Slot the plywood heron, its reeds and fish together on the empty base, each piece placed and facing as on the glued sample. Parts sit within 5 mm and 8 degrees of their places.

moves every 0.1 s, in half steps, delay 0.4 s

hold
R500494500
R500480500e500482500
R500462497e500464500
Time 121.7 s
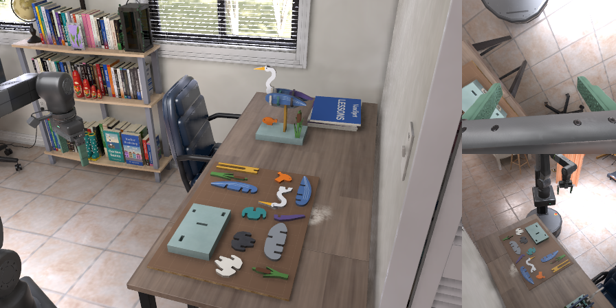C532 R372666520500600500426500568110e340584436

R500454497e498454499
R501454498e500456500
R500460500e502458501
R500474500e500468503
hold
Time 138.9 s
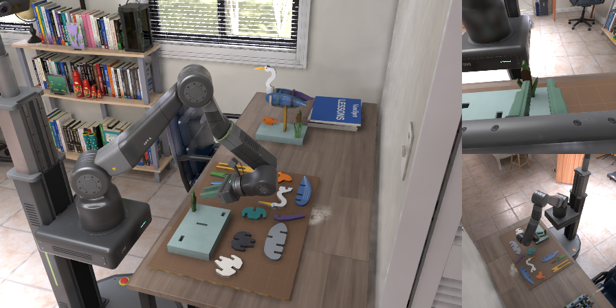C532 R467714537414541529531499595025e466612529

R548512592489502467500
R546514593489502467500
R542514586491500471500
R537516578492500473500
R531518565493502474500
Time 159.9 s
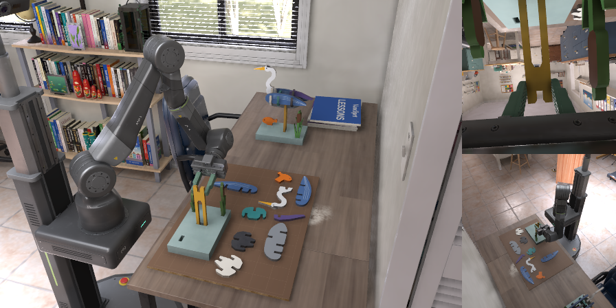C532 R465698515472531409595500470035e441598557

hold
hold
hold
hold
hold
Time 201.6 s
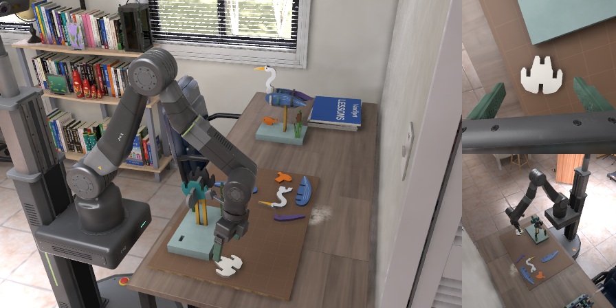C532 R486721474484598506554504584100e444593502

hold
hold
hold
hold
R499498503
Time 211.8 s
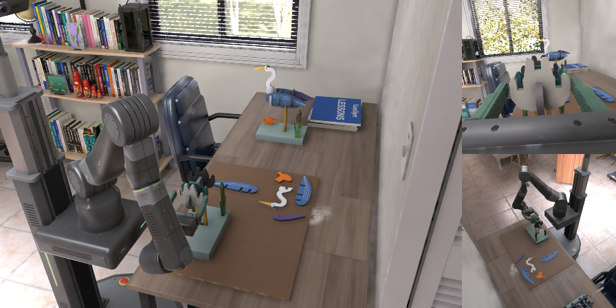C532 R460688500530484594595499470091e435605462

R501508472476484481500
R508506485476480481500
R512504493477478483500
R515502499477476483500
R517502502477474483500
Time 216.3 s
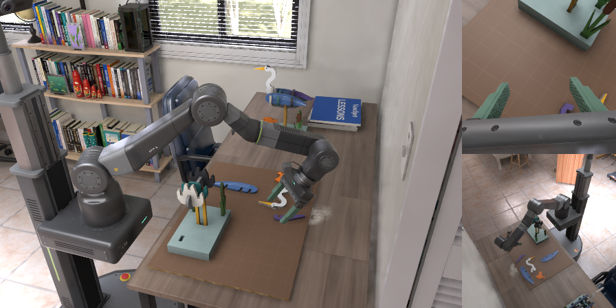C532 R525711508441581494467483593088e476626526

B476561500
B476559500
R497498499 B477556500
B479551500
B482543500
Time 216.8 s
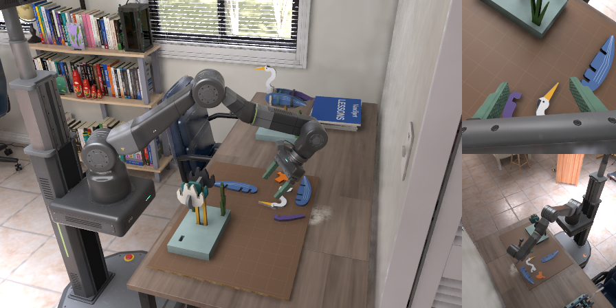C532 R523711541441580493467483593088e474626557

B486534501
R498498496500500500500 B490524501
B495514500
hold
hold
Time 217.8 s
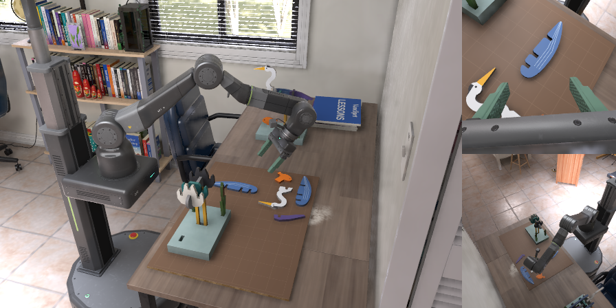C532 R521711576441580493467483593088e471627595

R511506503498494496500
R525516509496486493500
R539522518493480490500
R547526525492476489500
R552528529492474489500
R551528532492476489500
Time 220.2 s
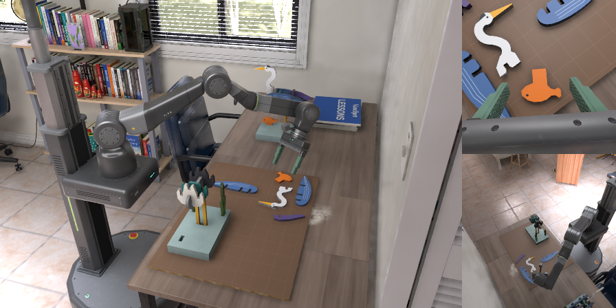C532 R540725588460585465435500576088e477642610

R498534501
R497528499
R497522499
R497518499
R497512499
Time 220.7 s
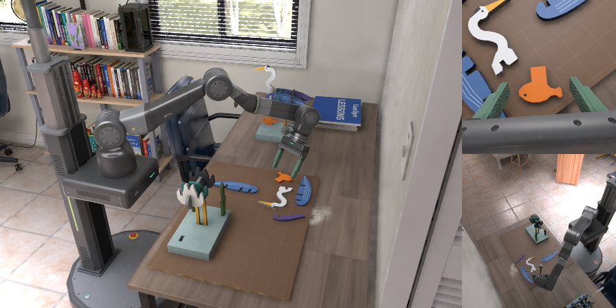C532 R540730588460585465435500576088e478644610

R499504498
R499500498
hold
R497498499500500500460
R497498499500500500460
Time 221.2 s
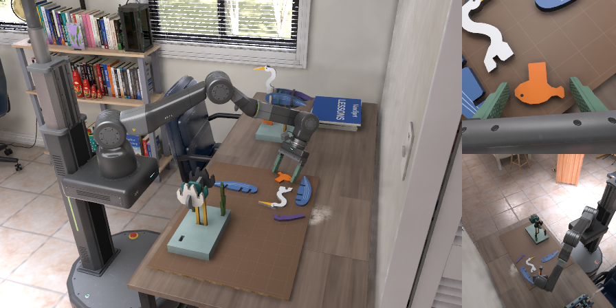C532 R540735588460585465435500576088e479648611

R497498499500500500460
R497498499500500500460
R497498499500500500490
R497498499500500500490
R497498499502500499490
hold
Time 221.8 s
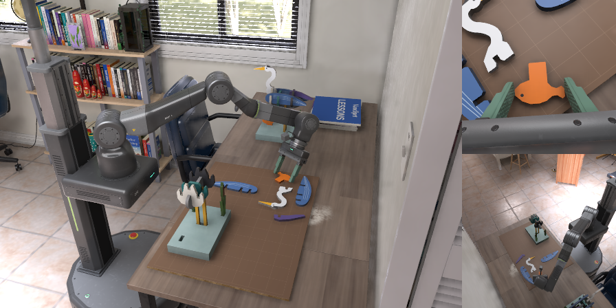C532 R540735588460585465435500576071e479648611

hold
hold
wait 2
R499478498499498498500
R498454501501496497500
R493430504504494491500
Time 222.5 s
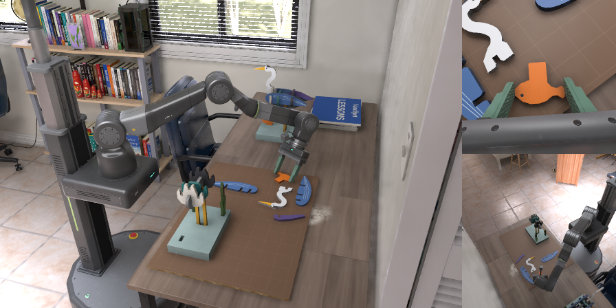C532 R540735588460585466435500576070e479648610

R487420505507492487500
R473408510508486485500
R458408516508480482500
R440412519508476482500
R428424518508476482500
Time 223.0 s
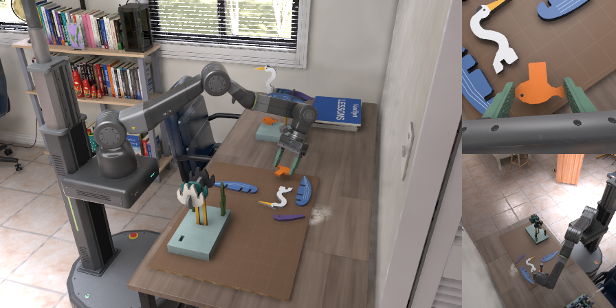C532 R539725588465587466432502574070e476640610

R419436514510474481500
R412444509509472479500
R405452501507474478500
R402458491507476478500
R404464481508478477500
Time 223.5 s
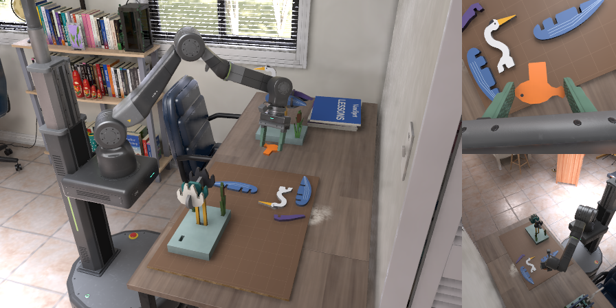C532 R526703593487594468420509559070e455607610

R404466474509482475500
R404470465508488473500
R407472457509492470500
R412476450508496468500
R415480443508500468500
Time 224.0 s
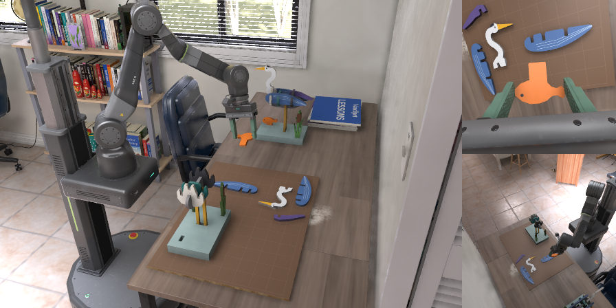C532 R501691591515596475412524541070e422582605

R419488437511508469500
R422492431511514469500
R431496426510520472500
R438502427511526474500
R449508425511530478500
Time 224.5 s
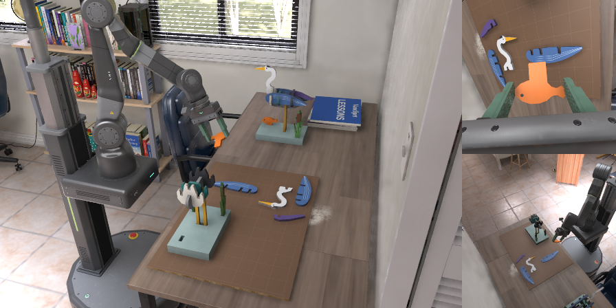C532 R477685578543589484420545540070e387572596

R455512424512530480500
R461516423512532484500
R466520423513534486500
R471522425516532487500
R474526426517532489500
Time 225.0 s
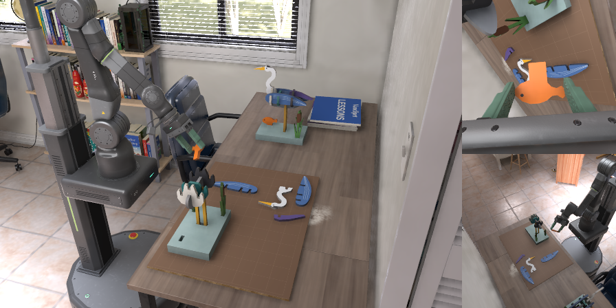C532 R460686559560578482444557560070e369572596

R479530427519530490500
R484532427520530487500
R486534428520530487500
R489536429521528484500
R492538430520526482500
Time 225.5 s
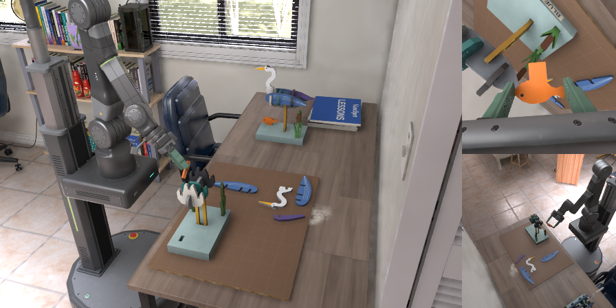C532 R451692539563573474473552581070e381572592

R493540431522526481500
R496540434522524481500
R499540435523522479500
R502540440521518475500
R502538444523516474500
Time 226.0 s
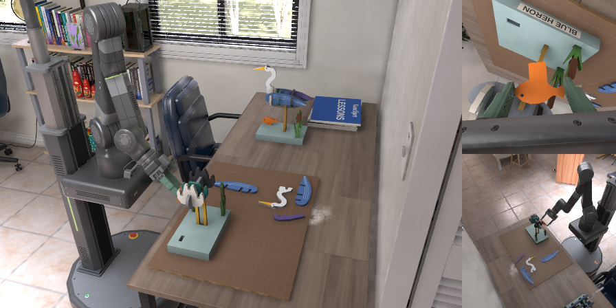C532 R448702520567569472502536593070e397576571

R503536451522516473500
R503532460520514473500
R504530473513508482500
R501524486509504491500
R500514496
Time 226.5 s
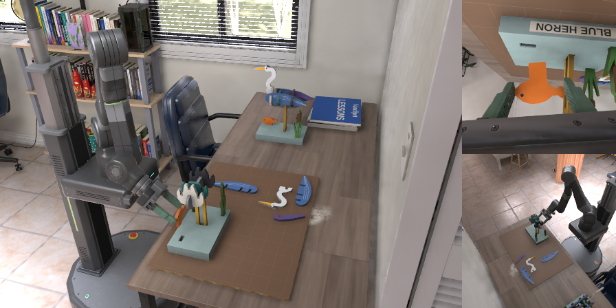C532 R449713503576560473524512596070e404588543

hold
hold
hold
R501498502
R502498504
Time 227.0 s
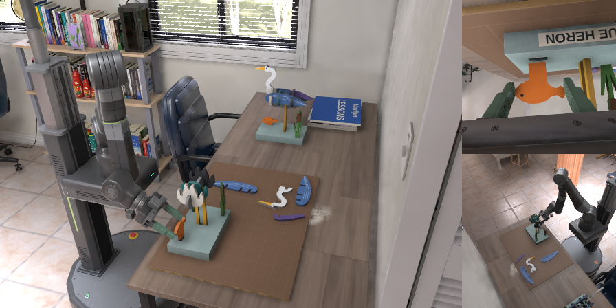C532 R449719498581553474531499595070e406599528

R503498505
hold
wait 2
R501500502
R499504503
R499506503499500498500
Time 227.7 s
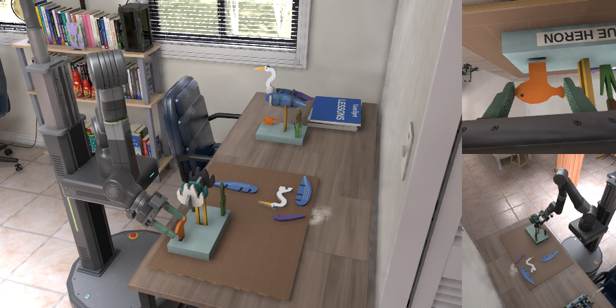C532 R450719498581553474531500595070e406599529

R499508503
R499508503
R499508503
R499510503
R501514502
R503512501
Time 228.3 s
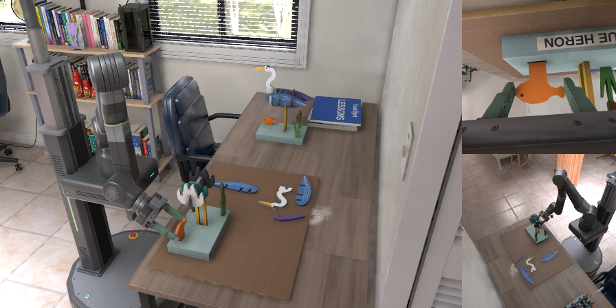C532 R450721498581552474531500595070e407600527

R501508502
R499510503
R501510502
R501510502
R501506502
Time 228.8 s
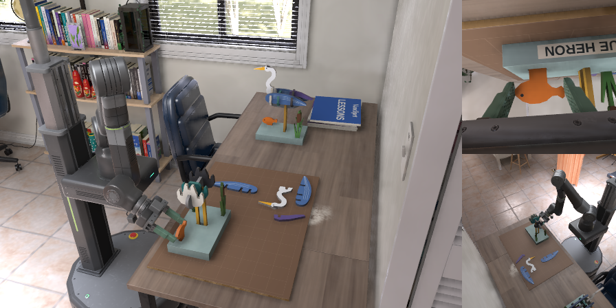C532 R449724498581552474531500595070e408603525

R501504502
hold
R501502502
hold
hold
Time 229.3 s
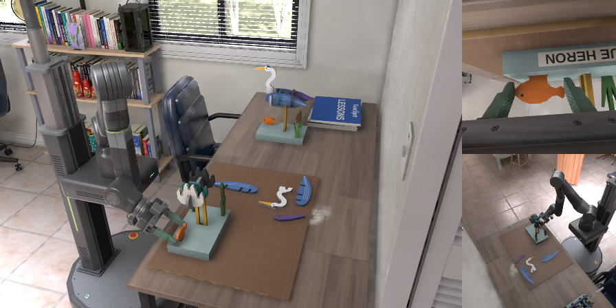C532 R449726498581552474531500595070e409605523

R501500502501500502510
R501500502500500500509
hold
hold
R501498502
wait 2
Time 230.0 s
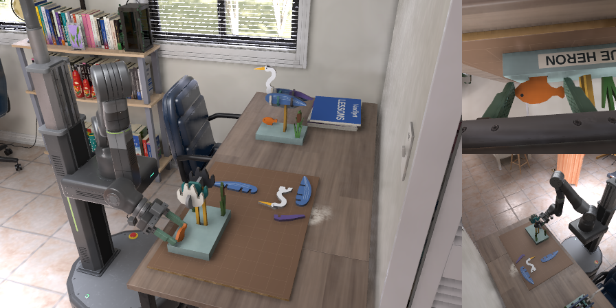C532 R449726498581552474531500595070e409606523

hold
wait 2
R483488507
R466476513501500502500
R448464521506508506500
R441456529510516510496
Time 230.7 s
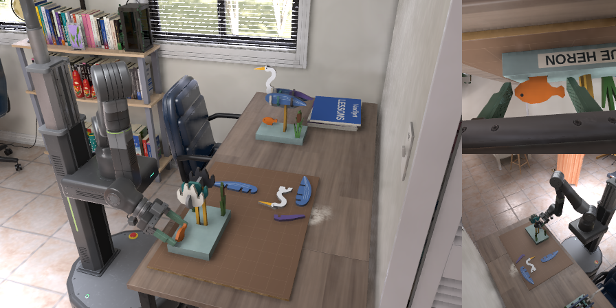C532 R450726498581552474531500595079e409606523

R447450544512520514500
R460448556514518517493
R485450569513514520500
R509454577513508520496
R534462580512502518500
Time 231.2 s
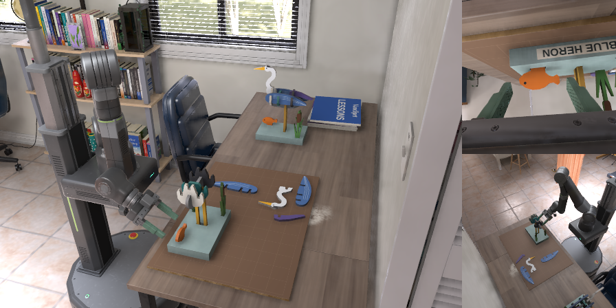C532 R440719502577557472536497593079e401596530

R551468577511498517496
R565476574509494516500
R574482569508494514500
R581490566508496514500
R586494563508496514500
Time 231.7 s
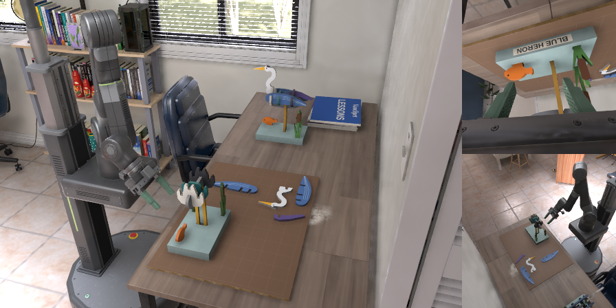C532 R438707520563572472547494588068e397578564

R591498560508500514500
R593502555507504512500
R594506549504508512500
R595508546504510512500
R596510544504514512500
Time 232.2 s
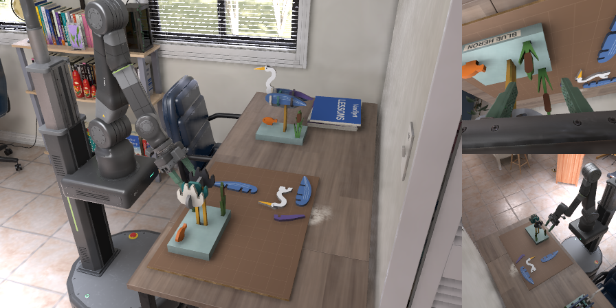C532 R458702539553582479545494589064e397574582

R597510541503518510500
R597510537502522508500
R597512532502526508500
R597512529501530506500
R598512527500532504500
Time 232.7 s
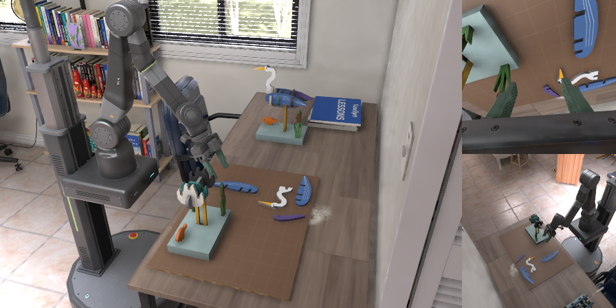C532 R484704552541589479553496585064e412578587

R595512521499534503500
R591514517499536503500
R585514514499538503500
R575512509500538500500
R568510504499536498500
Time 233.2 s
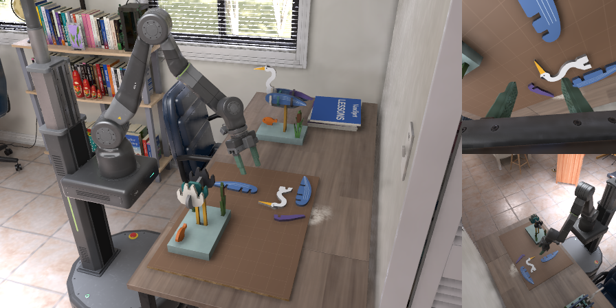C532 R510707561528592471573500568064e433587593

R564510500499536498500
R560512497501538497500
R556512495501538497500
R551514493499536498500
R545516492499536498500
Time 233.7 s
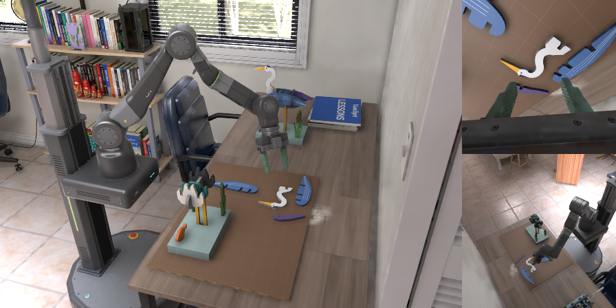C532 R533711564514592463592501539064e452602597

R540516490500538496500
R536518487500538496500
R530524488499536498500
R524528489498534501500
R514532492499526503500
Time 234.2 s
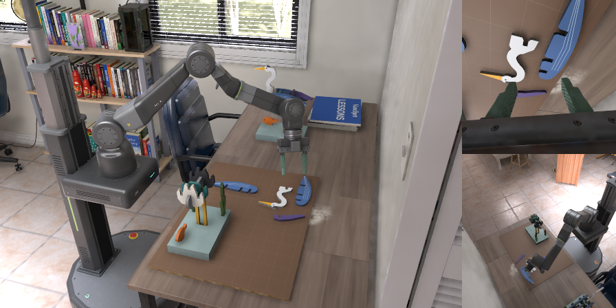C532 R548715563501592460600500505064e467619598

R507532496501516502500
R502520499500508500500
hold
R497498499
hold
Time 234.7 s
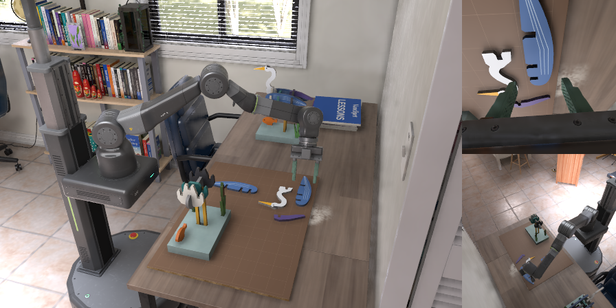C532 R556722560489591461596500473064e477637596

hold
hold
R496498497
hold
R496498497
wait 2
